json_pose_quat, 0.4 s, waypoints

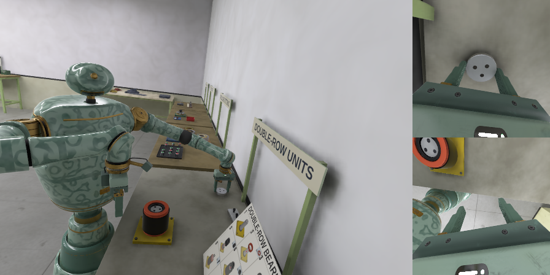R 423 -143 241, 0 0 -100, 84 -54 0, 75. L 487 508 26, 0 -1 -100, -74 -68 0, 66. Base. Camera 912 -508 667, -47 83 -29, 84 52 13
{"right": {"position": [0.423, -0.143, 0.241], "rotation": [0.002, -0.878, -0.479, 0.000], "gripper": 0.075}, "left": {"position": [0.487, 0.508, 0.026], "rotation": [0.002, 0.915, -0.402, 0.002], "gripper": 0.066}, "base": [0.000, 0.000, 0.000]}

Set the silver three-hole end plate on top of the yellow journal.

{"left": {"position": [0.466, 0.382, 0.105], "rotation": [-0.002, 0.920, -0.392, 0.002], "gripper": 0.056}}
